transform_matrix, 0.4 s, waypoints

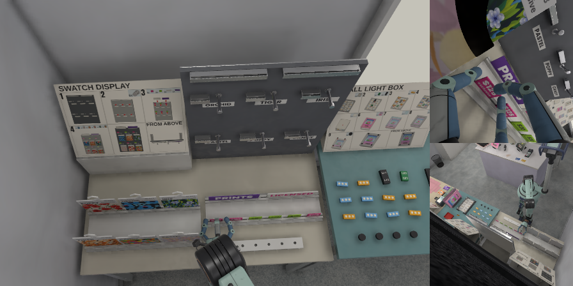R 514 175 56, 97 0 -26, 14 -86 49, 47, tips 0 -47 147, -6 -3 134, -36 21 147. Base. Camera 207 200 1425, 41 -2 -91, -5 -100 0
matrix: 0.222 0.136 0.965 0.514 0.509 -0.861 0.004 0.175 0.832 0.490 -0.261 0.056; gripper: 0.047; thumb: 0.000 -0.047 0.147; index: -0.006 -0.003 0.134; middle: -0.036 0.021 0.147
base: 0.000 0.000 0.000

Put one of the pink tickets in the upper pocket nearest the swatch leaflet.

matrix: 0.220 0.134 0.966 0.514 0.500 -0.866 0.006 0.175 0.838 0.481 -0.257 0.056; gripper: 0.036; thumb: 0.000 -0.037 0.146; index: -0.005 -0.003 0.134; middle: -0.029 0.017 0.147
base: -0.001 0.000 0.000
